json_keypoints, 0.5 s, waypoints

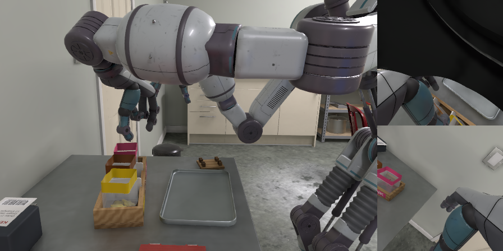R 666 -189 210, 0 0 -100, 100 0 0, 119, tips 21 -14 152, 30 130 154, 6 130 155. L 761 273 212, 0 -1 -100, 54 84 -1, 41, tips 21 -16 147, 22 -99 146, 9 -54 93. Base. Camera 713 1006 418, -10 -96 -26, -99 10 0
{"right": {"points": [666.5, -189.5, 329.9, 597.0, -189.3, 209.9, 736.0, -189.3, 209.9], "thumb": [21.3, -13.5, 151.9], "index": [30.0, 129.6, 153.6], "middle": [5.7, 130.3, 154.5]}, "left": {"points": [761.5, 274.4, 332.2, 777.4, 298.9, 211.9, 744.5, 248.1, 212.5], "thumb": [21.5, -15.6, 147.5], "index": [22.2, -98.7, 146.3], "middle": [8.9, -54.2, 92.7]}, "base": [0.0, 0.0, 0.000]}

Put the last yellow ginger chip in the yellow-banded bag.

{"right": {"points": [667.1, -189.4, 329.5, 597.6, -189.3, 209.5, 736.6, -189.4, 209.5]}, "left": {"points": [745.9, 269.3, 342.2, 768.6, 305.1, 221.3, 719.5, 229.4, 223.3], "thumb": [23.9, 5.6, 153.3], "index": [21.4, -119.5, 154.4], "middle": [8.9, -54.2, 92.3]}, "base": [0.1, -0.1, 0.000]}
